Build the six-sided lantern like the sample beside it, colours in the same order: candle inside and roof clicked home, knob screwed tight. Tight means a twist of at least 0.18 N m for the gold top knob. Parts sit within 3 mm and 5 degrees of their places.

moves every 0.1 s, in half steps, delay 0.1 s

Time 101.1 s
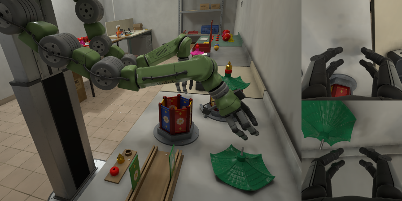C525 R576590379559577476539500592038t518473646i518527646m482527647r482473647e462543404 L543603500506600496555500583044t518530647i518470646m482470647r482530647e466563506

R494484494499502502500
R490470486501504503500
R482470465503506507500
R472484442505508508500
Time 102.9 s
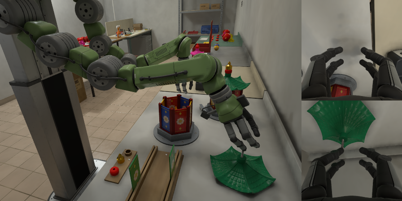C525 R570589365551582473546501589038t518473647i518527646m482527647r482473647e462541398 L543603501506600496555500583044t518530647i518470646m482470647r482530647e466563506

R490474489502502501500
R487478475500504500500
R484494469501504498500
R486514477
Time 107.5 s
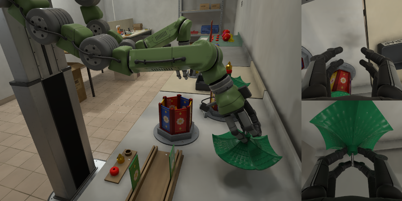C525 R567578359550582472549500587020t519484647i518520646m482505642r482494642e460522396 L544580500506600496555500583044t518530647i518470646m482470647r482530647e466541506

R496454500e504450498 L497456501e503456499
R496456500e506450499 L497456501e503454499
R497464501e507450497 L497464501e503458499
R497478501e506462499 L497478501e503472499
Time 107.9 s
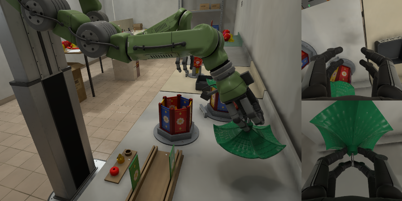C525 R567569359550582472549500587020t519484647i518520646m482505642r482494642e460512396 L543571500506600496555500583044t518530647i518470646m482470647r482530647e466532506

hold
hold
hold
hold
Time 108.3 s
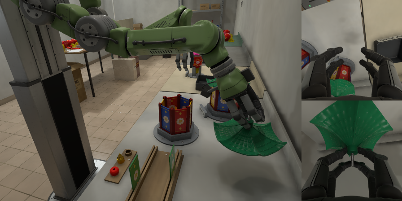C525 R567568359550582472549500587020t519484647i518520646m482505642r482494642e461511396 L544570500506600496555500583044t518530647i518470646m482470647r482530647e466531506

L496498500
R494490501
R491478506500494500500
R481472519500488500500
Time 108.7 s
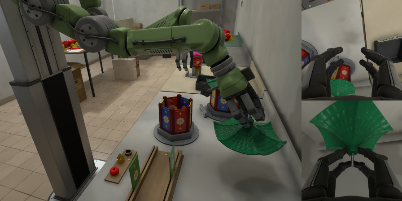C525 R566566360551582473546500589020t519484647i518520646m482505642r482494642e460512396 L544570500506600496555500583044t518530647i518470646m482470647r482530647e466531506

R464480541500480500500
R448490567502472501500
R433492588502466501500
R424490598501460498500
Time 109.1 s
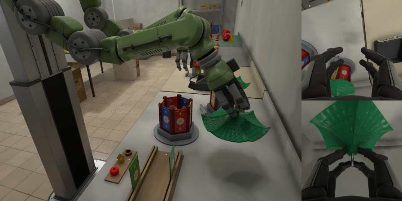C525 R557563373554582483530500595020t519484647i518520646m482505642r482494642e448524401 L544570500506600496555500583044t518530647i518470646m482470647r482530647e466531506

R420490604501458498500
R422492605500458500500
R425492604500458500500
R424492601502458501500
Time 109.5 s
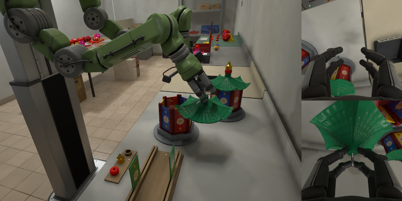C525 R540562395558581500500500600020t519484647i518520646m482505642r482494642e431534407 L543570501506600496555500583044t518530647i518470646m482470647r482530647e466531506

R426492598502460501500 L498498499
R435494589502464501500
R447494573502470501500
R461500551500478500500t499519492i501471487
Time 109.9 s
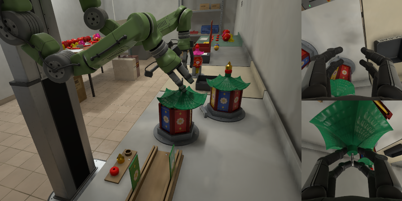C525 R527560414556582515474500597020t519484647i518520646m482505642r482494642e420538411 L543570500506600496555500583044t518530647i518470646m482470647r482530647e466530506

R478508527500488500500
R491512511
R495510504502498501500
R496506502
